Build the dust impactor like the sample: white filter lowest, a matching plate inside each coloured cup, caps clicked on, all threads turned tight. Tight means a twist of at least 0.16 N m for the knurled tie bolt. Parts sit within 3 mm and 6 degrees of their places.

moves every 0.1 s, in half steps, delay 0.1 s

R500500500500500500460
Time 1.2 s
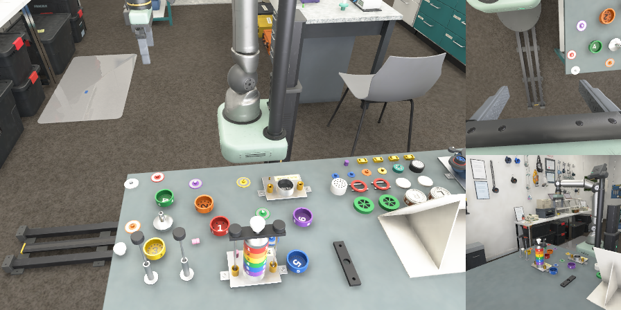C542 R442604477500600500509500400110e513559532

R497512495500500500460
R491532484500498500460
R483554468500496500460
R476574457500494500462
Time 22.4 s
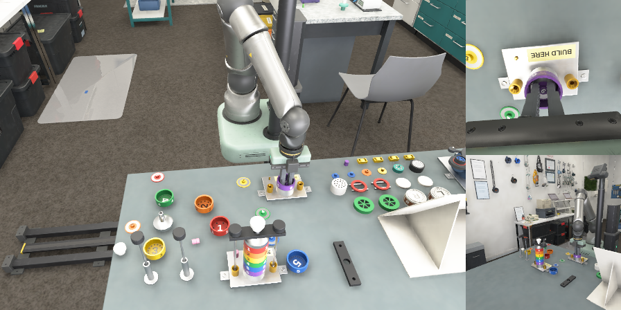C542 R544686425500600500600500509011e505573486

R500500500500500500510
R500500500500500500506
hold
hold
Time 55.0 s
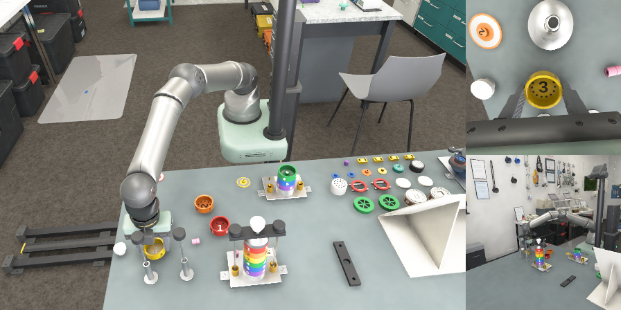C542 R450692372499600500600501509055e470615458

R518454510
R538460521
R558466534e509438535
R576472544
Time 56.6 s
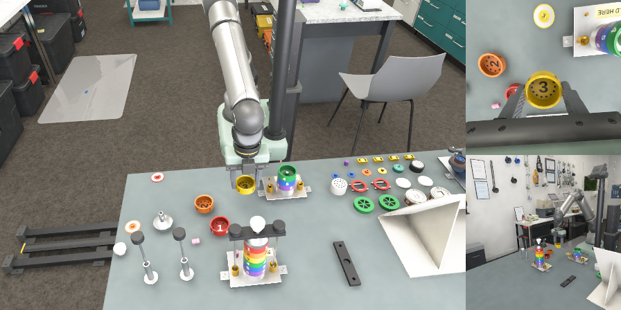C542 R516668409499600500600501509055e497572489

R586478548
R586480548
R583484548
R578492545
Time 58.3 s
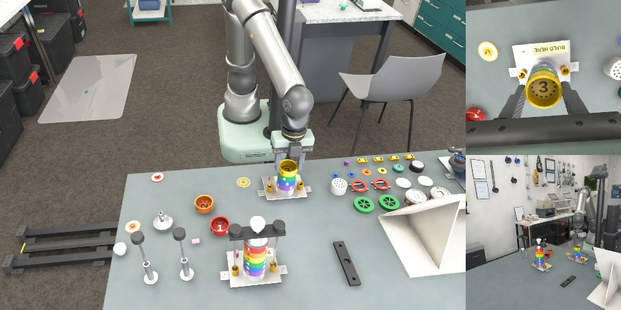C542 R544671425500600499600500509055e507568495

hold
R500500500500500500513
hold
hold
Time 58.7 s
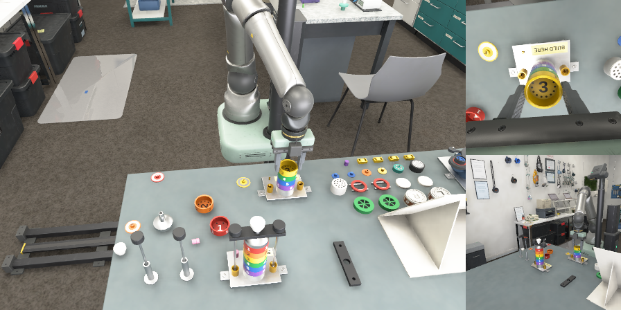C542 R544671425500600499600500509068e507568495

hold
R500496500
R500476500
R497458500
R482456505
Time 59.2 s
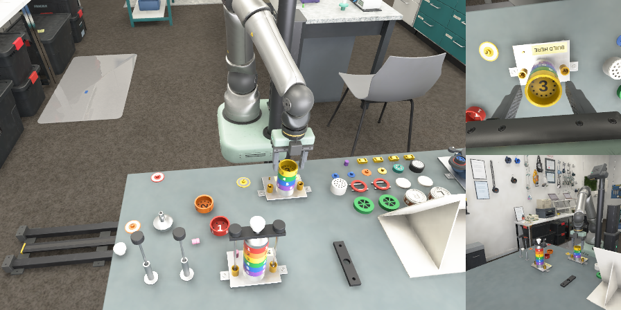C542 R544667425500600499600500509068e507567498

R467464510500500500462
R457478515
R450492517
R432506522
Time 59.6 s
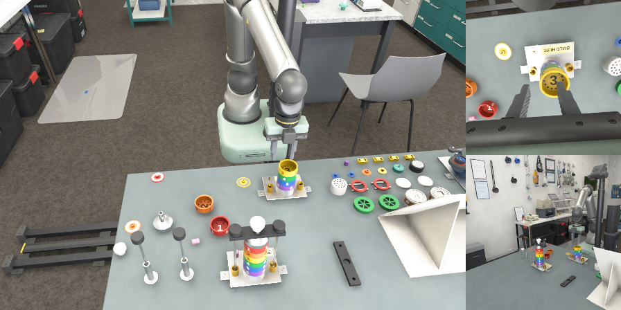C542 R536661427500600499600500509030e507564506

R416518527503500500500
R415538529
R423560525
R446580519
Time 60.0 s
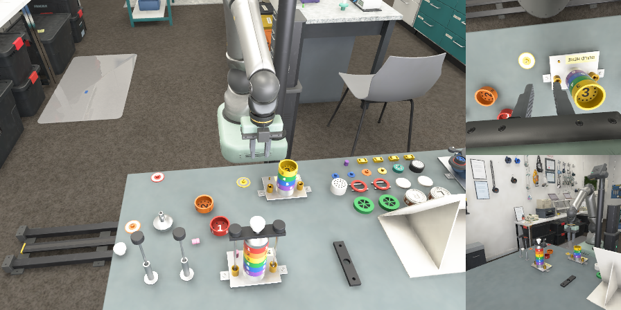C542 R518667433500600500600500509030e504563510

R467590510
R485574505
R495550503
R499526501
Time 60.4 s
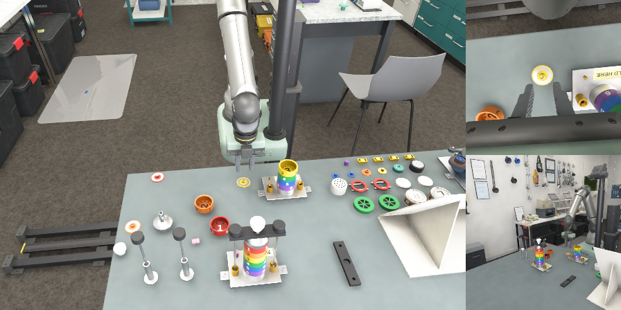C542 R512684436500600500600500509030e499566501

hold
hold
hold
R500518500
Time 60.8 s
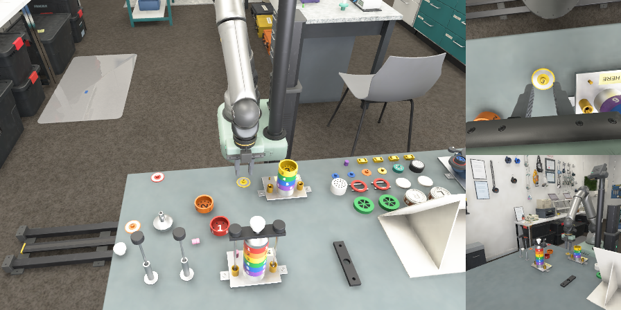C542 R512686436500600500600500509030e499566501

R500536500
R499542499
R500536500
R500520500
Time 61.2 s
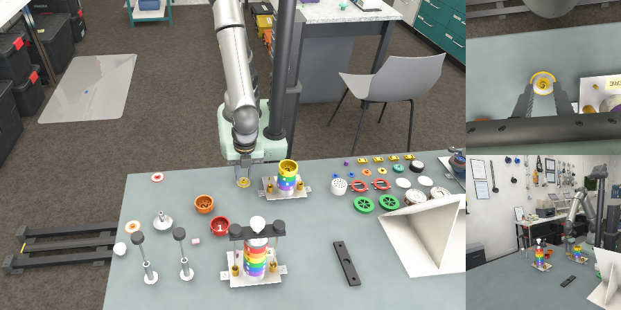C542 R511694435500600500600500509030e497569495

hold
R500500500
hold
R500500500499500499478
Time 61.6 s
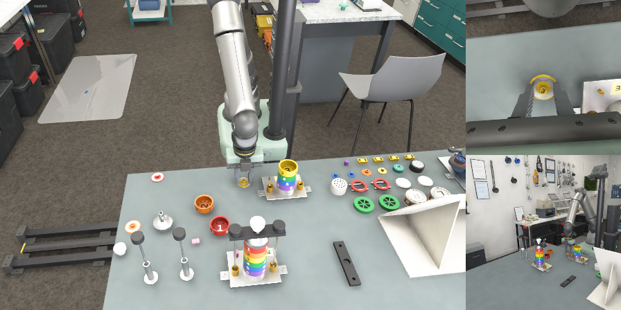C542 R512695436500600500600500509030e497569494

hold
hold
hold
R500498500
